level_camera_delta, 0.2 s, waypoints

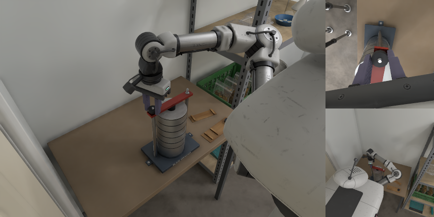R -42 522 561, -1 100 -1, -86 0 52, 31. Base. Camera 809, -1 68 73, 100 2 0

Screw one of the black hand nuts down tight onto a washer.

R499499501500543499508 B500500500
